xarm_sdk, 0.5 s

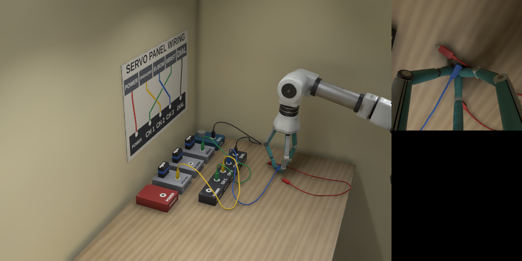R 402 -650 776, 4 -1 -100, -96 28 -4, 9, tips 0 -14 201, 6 7 201, -5 7 201. Base. Camera 394 702 1587, 19 -87 -46, -98 -22 1
arm.set_servo_cartesian([401.5, -649.7, 775.8, -177.6, 0.2, -106.0])
arm.set_gripper_position(43)
arm.move_thumb(0.0, -14.0, 200.5)
arm.move_index(6.2, 7.3, 201.0)
arm.move_middle(-5.3, 7.1, 201.4)
base.move(0.0, 0.0, 0.0)

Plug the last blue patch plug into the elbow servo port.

arm.set_servo_cartesian([401.6, -650.4, 771.7, -177.4, 0.1, -106.0])
arm.set_gripper_position(0)
arm.move_thumb(0.0, -7.0, 198.5)
arm.move_index(5.3, 5.3, 201.0)
arm.move_middle(-5.1, 4.1, 201.2)
base.move(0.1, 0.0, 0.0)
